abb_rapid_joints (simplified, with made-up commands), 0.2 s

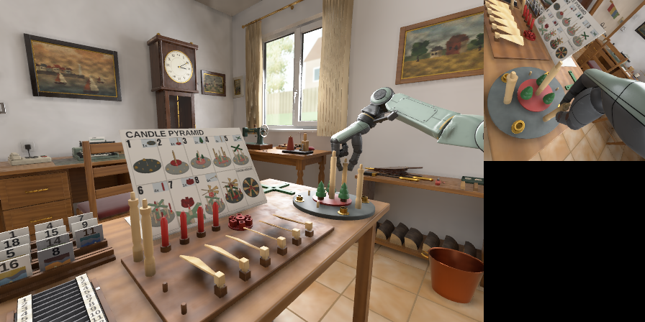R joints 3 4 111 32 -95 -54, 513 95 124, 0 0 -100, 50 86 0, 5, tips 20 38 149, 22 70 151, 8 54 75, -14 52 67. Torso joints 696. Camera -105 724 273, 92 -35 -16, -35 -94 -1
MoveAbsJ [3.1,3.6,110.9,32.4,-94.8,-54.2], v10, fine, tool0;
g_MoveTo 4.9;
Set_thumb [19.5,38.1,148.6];
Set_index [21.6,70.0,150.6];
Set_middle [8.5,54.1,75.3];
Set_ring [-13.6,52.2,66.9];
Set_torso [696.4];

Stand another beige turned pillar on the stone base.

g_MoveTo 5.3;
Set_thumb [19.6,37.5,148.5];
Set_index [21.6,70.3,150.4];
Set_middle [8.4,53.7,75.9];
Set_ring [-13.6,52.2,66.8];
